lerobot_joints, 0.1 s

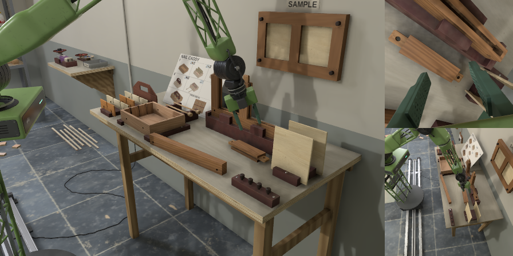R joints 4 54 102 -20 5 -61, 960 -65 122, 35 -5 -94, 91 -23 35, 62. Torso joints 816. Base. Camera 512 -1160 609, 18 90 -39, 98 -21 -3
{"j1.pos": 3.7, "j2.pos": 53.7, "j3.pos": 101.6, "j4.pos": -19.6, "j5.pos": 4.7, "j6.pos": -60.8, "grip.pos": 60, "t1.pos": 815.6, "forward.pos": 0.0, "left.pos": 0.0, "turn_left.pos": 0.0}

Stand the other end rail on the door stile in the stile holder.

{"j1.pos": 4.5, "j2.pos": 55.2, "j3.pos": 98.0, "j4.pos": -11.3, "j5.pos": 11.1, "j6.pos": -78.3, "grip.pos": 60, "t1.pos": 815.6, "forward.pos": -0.1, "left.pos": 0.2, "turn_left.pos": 0.0}
